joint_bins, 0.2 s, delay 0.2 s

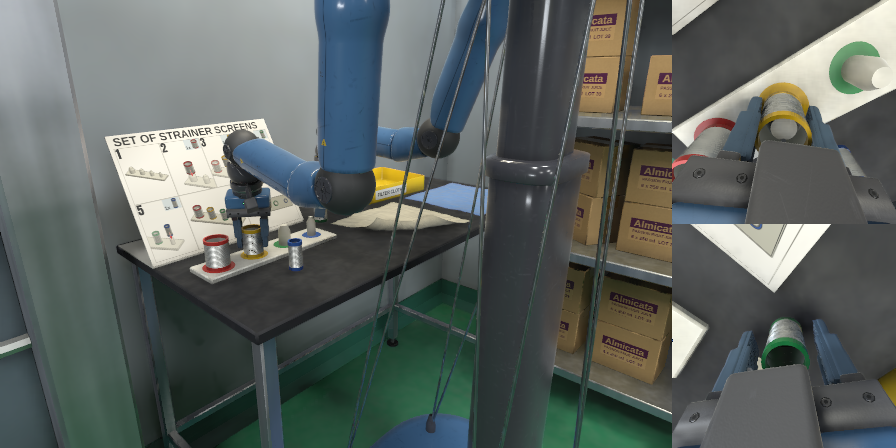R joints -8 12 83 6 -88 -41, 535 -130 834, 11 13 -99, 76 -66 0, 61. L joints -4 -3 104 6 -93 -36, 442 166 847, 13 -11 -99, -66 -75 0, 47. Torso joints 743. Base. Camera -413 739 1223, 67 -67 -32, -71 -71 -2

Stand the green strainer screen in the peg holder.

128 128 128 128 128 128 94 128 128 128 128 128 128 159 128 128 128 128
